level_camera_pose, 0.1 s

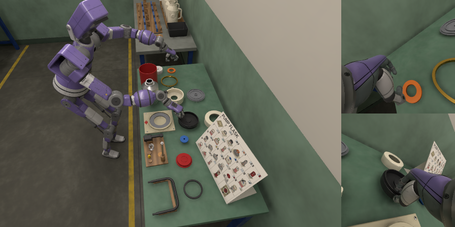R 65 1075 935, 18 98 -7, 91 -19 -36, 2, tips 16 38 124, 24 55 125, 8 55 125, -10 42 57. L 11 1016 1549, 0 100 0, -99 0 -14, 23, tips 16 -20 106, 17 -74 107, 6 -43 74, -10 -41 66. Base. Camera 1122, 0 75 67, 100 0 0
R516769484518598493591481464002t500500500i500500500m500500500r500500500 L503754637500600500401500486023t500500500i500500500m500500500r500500500 B500500500

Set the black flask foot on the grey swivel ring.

R509762483518598494593481470001t502518493i498490496m498490495 L503754637500600500401500486024r500500499
